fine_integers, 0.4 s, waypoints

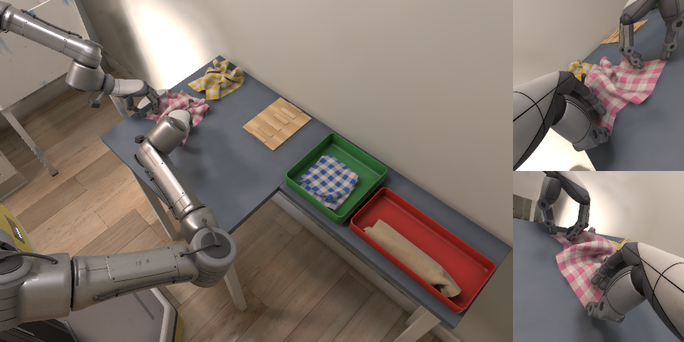R 610 73 21, 6 17 -98, 71 68 17, 30, tips 14 26 134, 25 72 135, 7 72 135, -11 73 131. L 601 236 19, 12 -13 -98, -91 39 -16, 20, tips 16 -32 133, 25 -68 135, 7 -68 135, -11 -69 131. Base. Camera 293 -709 968, 34 45 -83, 73 -68 -7
61024,7329,2080,-12182,-28726,-2906,2999,1449,2592,13434,2480,7202,13534,662,7222,13526,-1123,7276,13137,60094,23616,1860,-16980,25931,-2741,2013,1556,-3174,13306,2486,-6828,13521,656,-6787,13531,-1097,-6888,13109,0,0,0

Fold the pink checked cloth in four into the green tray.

59255,5647,1693,-13547,-28145,-2650,4415,1308,1617,13402,2481,7635,13534,662,7638,13526,-1123,7693,13137,58398,24241,1329,-15452,27113,-2600,4753,1209,-998,13433,2486,-7411,13521,657,-7276,13522,-1098,-7348,13110,-4,-17,2
